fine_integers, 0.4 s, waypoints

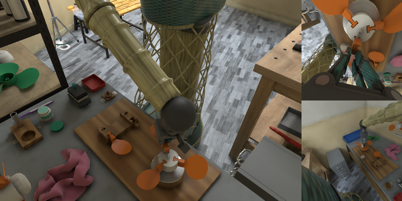R 665 288 162, -29 -30 -91, 71 -71 0, 13. Base. Camera 1075 486 775, -61 -37 -70, -50 86 -1
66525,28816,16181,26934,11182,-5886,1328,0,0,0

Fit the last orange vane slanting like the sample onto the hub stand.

66542,28846,14725,26946,11191,-5850,845,0,0,0
